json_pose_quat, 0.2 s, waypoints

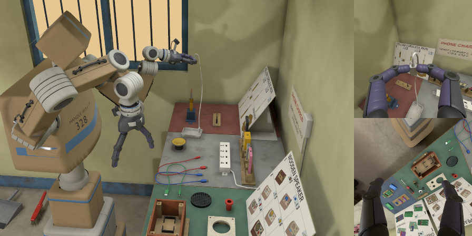R 342 -259 1191, 0 0 -100, 64 77 0, 126, tips 0 -74 146, 0 74 147. L 488 518 1231, 87 41 -26, 43 -90 0, 11, tips 0 14 129, 0 -13 130. Base. Camera 593 -1224 1854, -10 87 -48, 99 11 -1
{"right": {"position": [0.342, -0.259, 1.191], "rotation": [0.000, -0.342, -0.940, 0.000], "gripper": 0.126, "thumb": [0.000, -0.074, 0.146], "index": [0.000, 0.074, 0.147]}, "left": {"position": [0.488, 0.518, 1.231], "rotation": [0.134, -0.775, -0.173, -0.593], "gripper": 0.011, "thumb": [0.000, 0.014, 0.129], "index": [0.000, -0.013, 0.130]}, "base": [0.000, 0.000, 0.000]}

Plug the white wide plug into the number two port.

{"left": {"position": [0.492, 0.509, 1.232], "gripper": 0.000, "thumb": [0.000, 0.008, 0.126], "index": [0.000, -0.003, 0.124]}}
